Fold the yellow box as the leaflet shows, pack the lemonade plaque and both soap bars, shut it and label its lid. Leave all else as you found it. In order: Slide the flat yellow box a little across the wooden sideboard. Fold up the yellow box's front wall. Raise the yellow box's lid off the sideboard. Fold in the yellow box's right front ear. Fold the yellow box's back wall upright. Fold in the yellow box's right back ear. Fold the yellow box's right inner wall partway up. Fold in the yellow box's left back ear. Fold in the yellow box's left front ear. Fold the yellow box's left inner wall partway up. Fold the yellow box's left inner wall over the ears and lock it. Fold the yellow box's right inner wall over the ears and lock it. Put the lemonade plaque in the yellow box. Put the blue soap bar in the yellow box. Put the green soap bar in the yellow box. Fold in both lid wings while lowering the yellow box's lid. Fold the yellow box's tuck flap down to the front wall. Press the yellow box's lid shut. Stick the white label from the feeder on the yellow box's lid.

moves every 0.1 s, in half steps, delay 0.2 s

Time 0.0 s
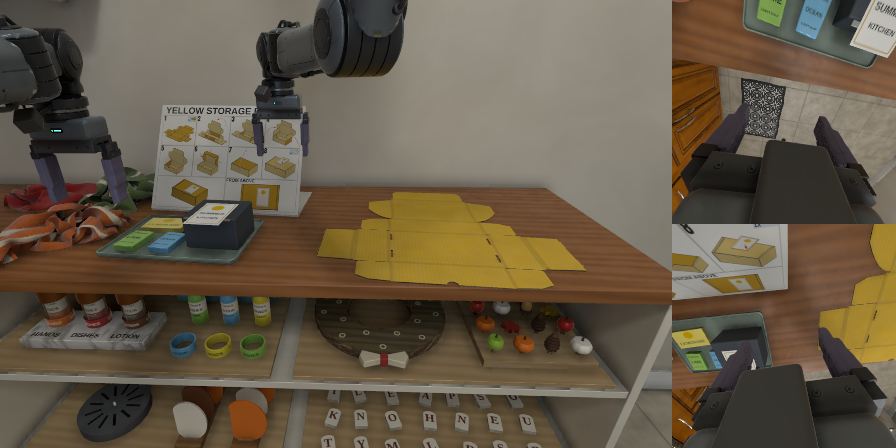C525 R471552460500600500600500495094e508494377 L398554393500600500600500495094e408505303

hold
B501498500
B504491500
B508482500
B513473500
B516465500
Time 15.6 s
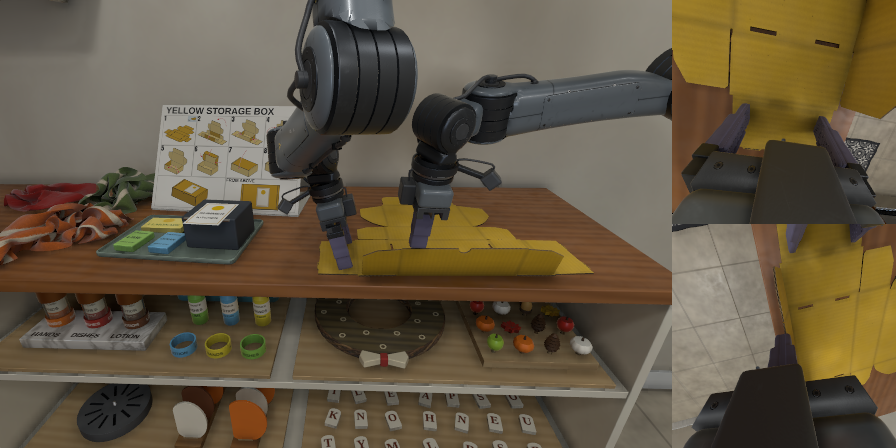C525 R539573393495598517503484599000e632510382 L506595417526597499496500400093e506505342

R587496630495506497500
R585506633494506499500
R584510635494508499500
R584512635495508497500
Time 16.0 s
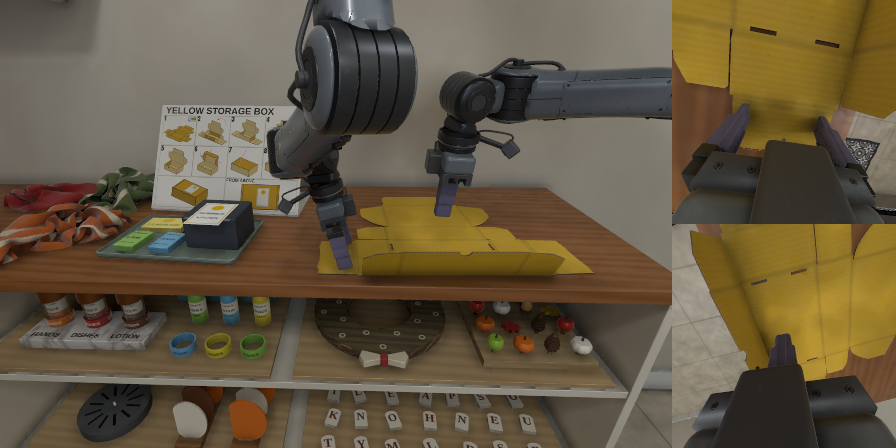C525 R557570418496599512507488599000e634511369 L506595417526597499496500400093e506505342

R582510634495508497500
R581510636495508497500
R577518636494506499500
R570528637494506499500
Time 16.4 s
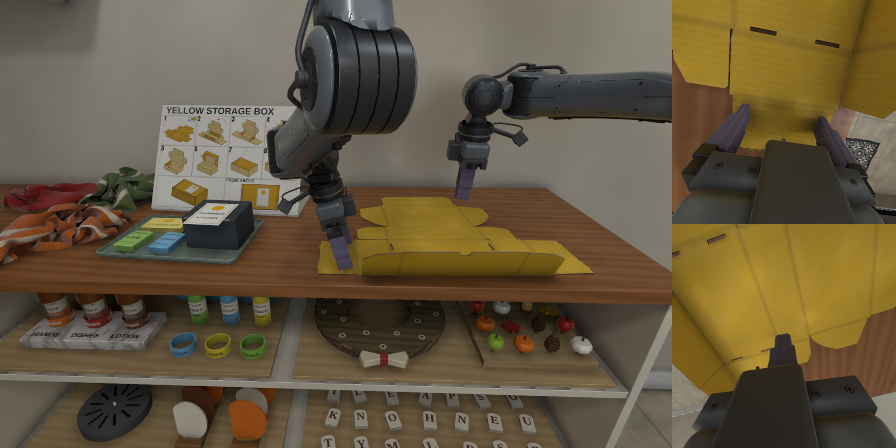C525 R576572447498600507513493599000e625511375 L506595417526597499496500400093e506505342

R557546636495508497500
R548560631495508497500
R541556610496506498500e499446619
R528544582498504499500
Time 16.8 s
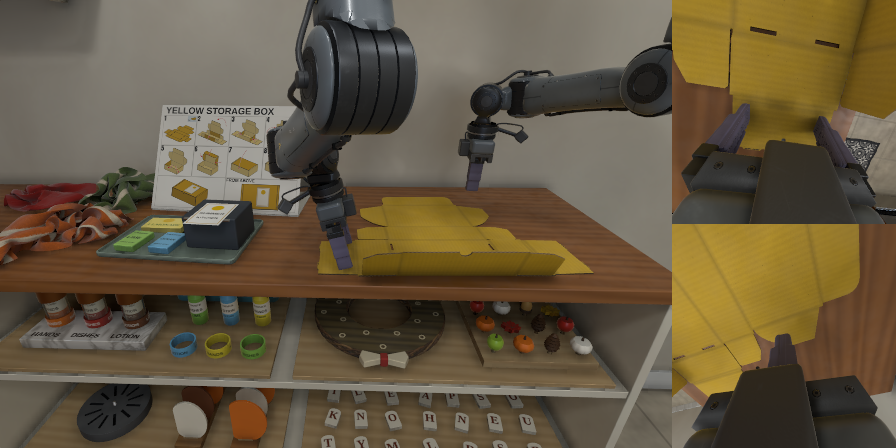C525 R590581476499600501518499598000e626503403 L506595417526597499496500400093e506505342

R512526544
hold
hold
hold
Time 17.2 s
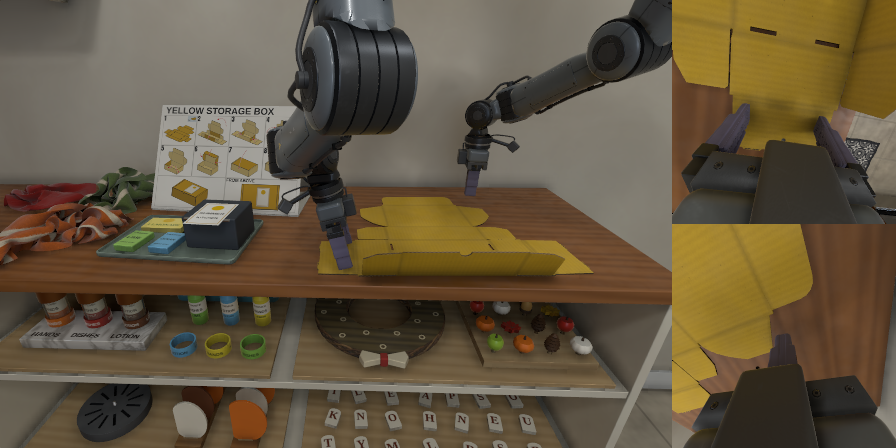C525 R596589490499600499521501598000e623496416 L506595417526597499496500400093e506506342

hold
hold
hold
Re502496505
Re509486518
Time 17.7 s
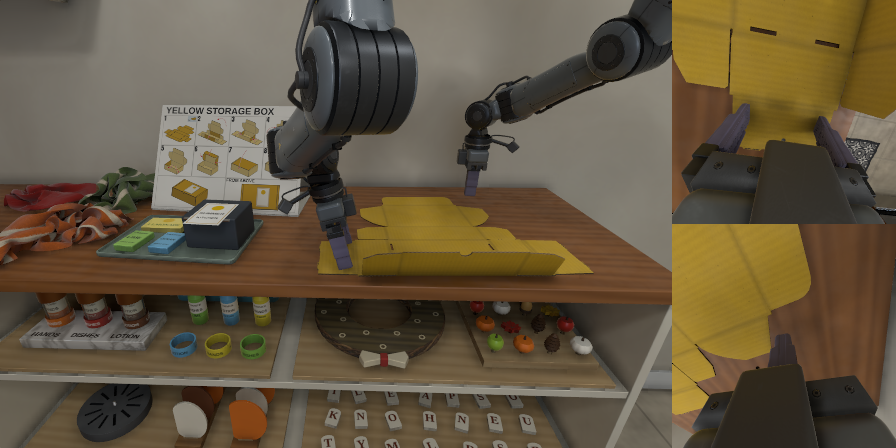C525 R596589490500600500521500598000e624496416 L506595417526597499496500400093e506506342

Re511480528
R502500501e510476531
Re508474530
Re505474531
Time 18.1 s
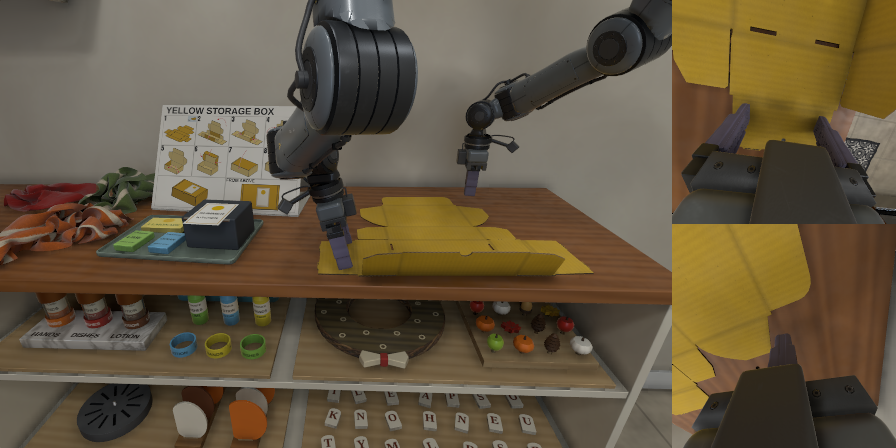C525 R596589490500600500521500598000e626492421 L506595417526597499496500400093e506505342

Re501474529
Re500474529
Re496474527
Re495476524
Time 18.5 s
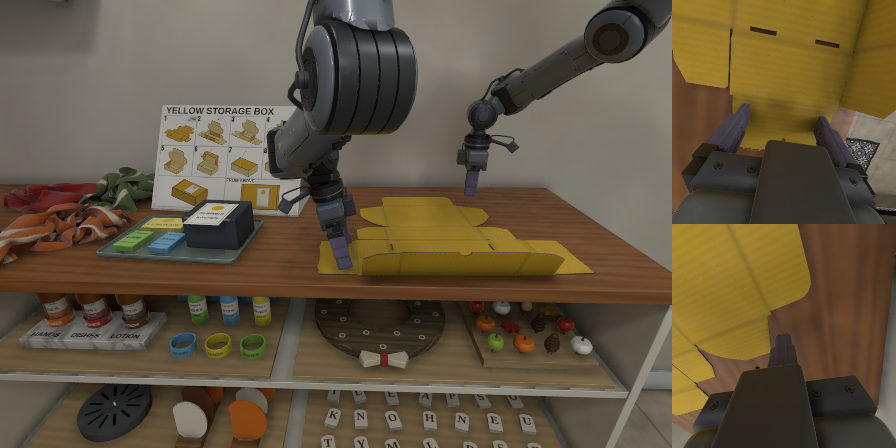C525 R596589490500600500521500598000e626487427 L506595417526597499496500400093e506506342

Re492476523
Re491478520
Re490478517
Re490480517
